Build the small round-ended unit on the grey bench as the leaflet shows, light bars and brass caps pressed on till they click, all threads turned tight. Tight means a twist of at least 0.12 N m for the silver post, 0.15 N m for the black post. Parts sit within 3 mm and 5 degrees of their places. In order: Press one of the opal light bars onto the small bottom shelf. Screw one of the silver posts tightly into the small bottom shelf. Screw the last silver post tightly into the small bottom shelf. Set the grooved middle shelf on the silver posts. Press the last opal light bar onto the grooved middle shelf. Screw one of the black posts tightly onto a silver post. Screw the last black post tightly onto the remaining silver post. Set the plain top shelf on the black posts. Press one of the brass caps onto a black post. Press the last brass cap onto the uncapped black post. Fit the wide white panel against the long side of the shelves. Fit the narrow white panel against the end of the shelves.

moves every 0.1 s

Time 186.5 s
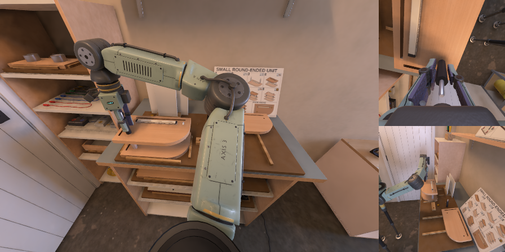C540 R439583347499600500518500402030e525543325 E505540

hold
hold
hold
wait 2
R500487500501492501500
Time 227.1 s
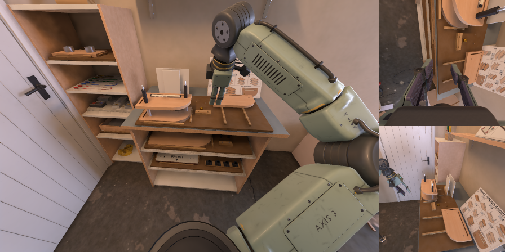C540 R528562368503591542507458590040e580552285 E505540

hold
hold
R509504513504500500492
R520508527508500499500
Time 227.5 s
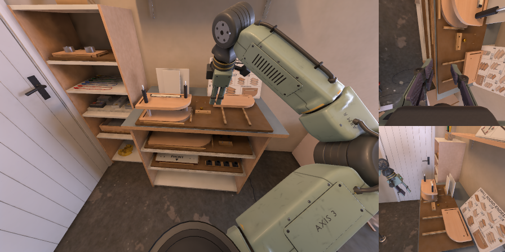C540 R529563369503590544507456590040e580553285 E505540

R531513540512500499500e508519498
R536515547514500499500e509524498
R539516550515500499500e509528499
R539517551516500498500e508530500
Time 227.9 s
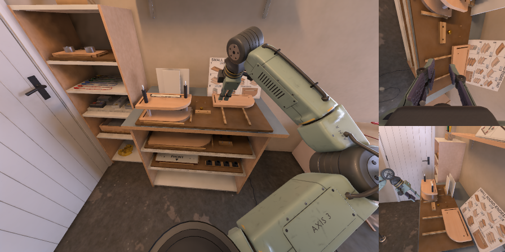C540 R543569388504581559506441580032e583563285 E505540

R539519549518500498500e508533498
R539524547519500498500
R538532542521501498500
R535540535522501498500
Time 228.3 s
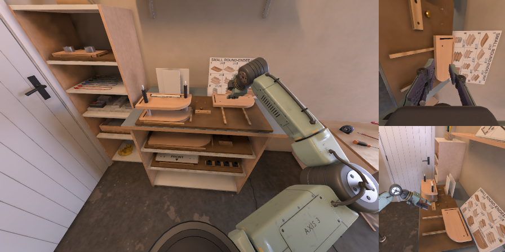C540 R559579408506563578505422562032e586579285 E505540

R532547528523500498500
R529550522523500498500e500567480
R526550519522500498500e493566483
R522547519520500498500
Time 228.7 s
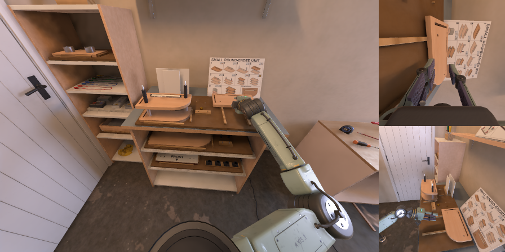C540 R570597418507538592503408538032e586607278 E505540

R514536519515500498500
R506526518510500499500
R502516515506500500500
R501510510503500500500
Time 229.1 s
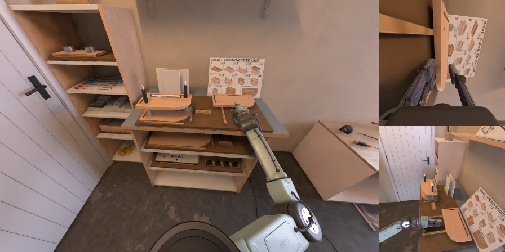C540 R576612426507519598502402519032e581621279 E505540

R500505505
hold
hold
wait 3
R501500501
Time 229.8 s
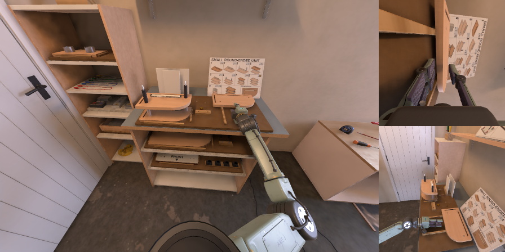C540 R576613428507519598502402518032e580622280 E505540

hold
hold
hold
R500501503
R500502506
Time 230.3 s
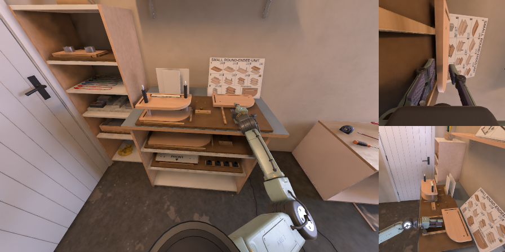C540 R576613428507519598502402518032e580622280 E505540

R500502509
R500503510501500499500
R500502511
R501502511
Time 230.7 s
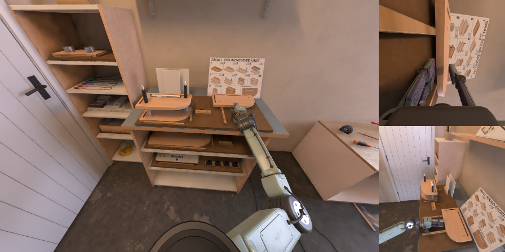C540 R576614433507518598501402518032e578621284 E505540

R500500512
R501500511
R500500508
R500500504
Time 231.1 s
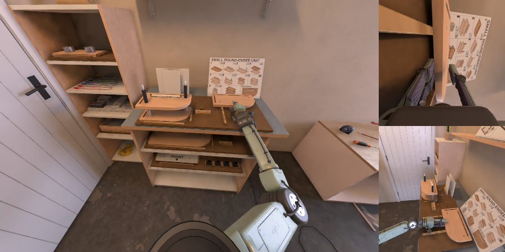C540 R576614437507518598501402518032e577619288 E505540

hold
R501500501500501500468
hold
R500500500500500500500
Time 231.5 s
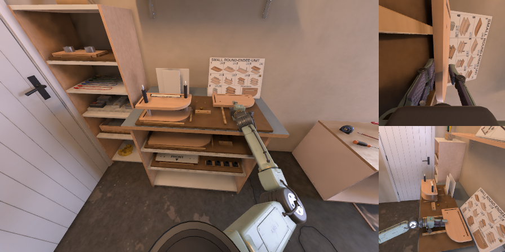C540 R576615437508518598501402518028e577620288 E505540

hold
hold
hold
hold
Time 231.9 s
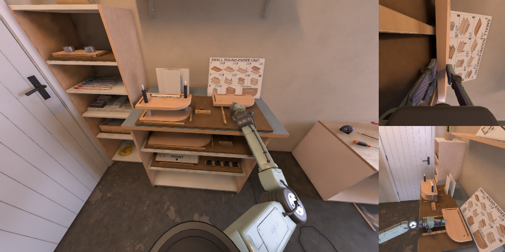C540 R576614437508518598501402518020e577620288 E505540

hold
hold
hold
hold
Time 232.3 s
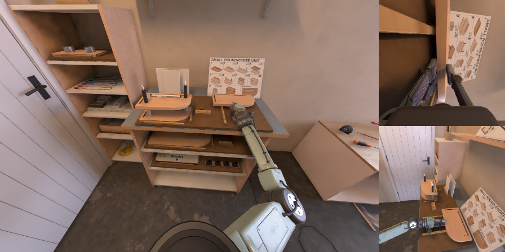C540 R576614437508517598501401517019e576620288 E505540

hold
R500494500501500500500
R500488500504500500500
R498481499506500499500
R495476496507500499500
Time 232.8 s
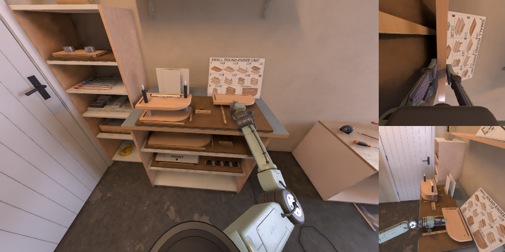C540 R576612437508514599501401513018e576621288 E505540

R487466487508499499500
R480460479507499499500
R476457475507500499500
R474457474507499500500
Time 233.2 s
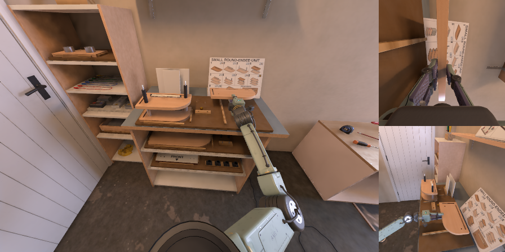C540 R569596430508506599500400506018e576624285 E505540

R473458473507499500500
R472458472506499499500
R470460469505499499500
R465461465505499499500
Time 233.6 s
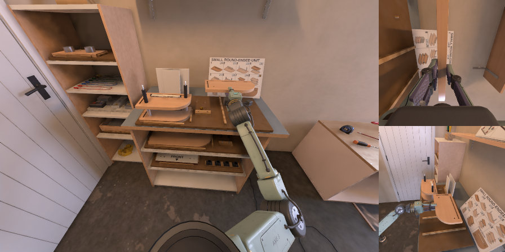C540 R558581419508501600500400501018e577625282 E505540

R462465461
R460468460
R458469461
R454473466e498493512
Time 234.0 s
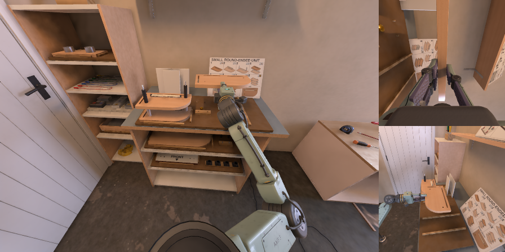C540 R540566400508500600500400500018e577624283 E505540

R447480477e492492523
R441488489e485492533
R437494498e478492540
R436498503e473491542
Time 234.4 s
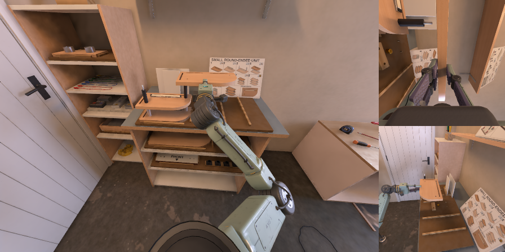C540 R516561394508499600500400499018e571619297 E505540

R436499505e469490542
R437499505503499500500e466489540
R436499505503498500500e462489538
R436499505e459488536
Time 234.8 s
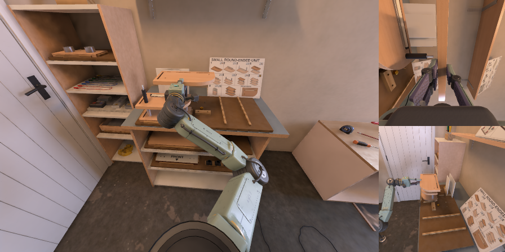C540 R489561396508498600500400498018e556613315 E505540

R440500504e459489531
R447501503e461489525
R460503502
R473504501
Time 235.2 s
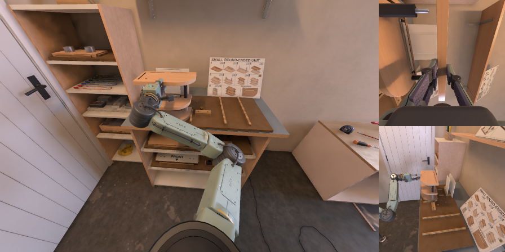C540 R468562397507498600500400498018e540609327 E505540

R484504501
R489502501
R495500500503500499500
hold
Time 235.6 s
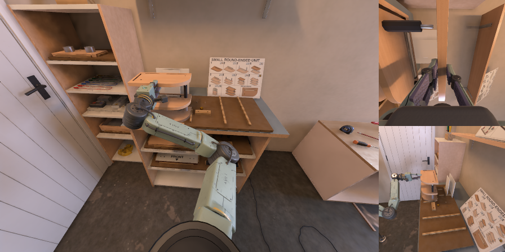C540 R461564398507497600499400497018e536609328 E505540

R500498500502500500500
R500498500
R500499499
R501500499503501500500
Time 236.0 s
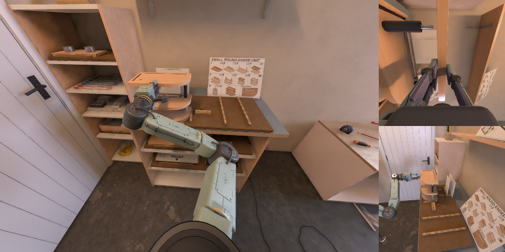C540 R461564398507497600500400497018e536609328 E505540

R501501499
R500502499
R500503498502500500500
R500504499
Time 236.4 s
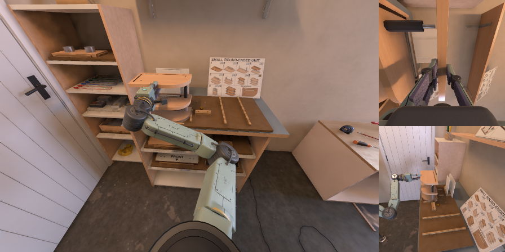C540 R461566397508497600500400496018e536610328 E505540

R500504500
R500503500
R501504500
R500504499
